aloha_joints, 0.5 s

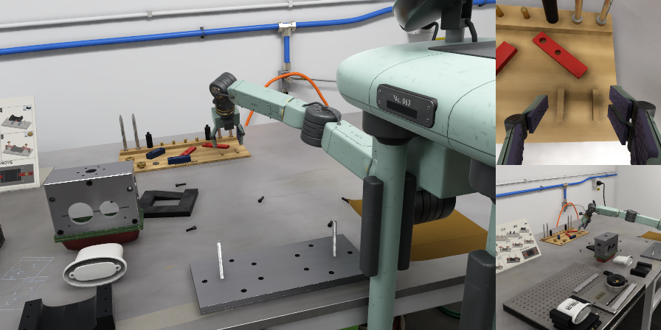R joints -3 99 -81 36 -114 81 37, 998 224 55, 50 -8 -86, 0 -100 9, 78. Torso joints 614. Base. Camera -477 496 516, 91 -21 -35, -25 -97 -6
[-0.044, 1.722, -1.415, 0.625, -1.995, 1.420, 0.643, 0.65, 0.614, 0.000, 0.000, 0.000]

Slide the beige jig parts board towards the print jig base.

[-0.025, 1.692, -1.426, 0.661, -2.005, 1.397, 0.668, 0.65, 0.614, 0.000, 0.000, 0.000]
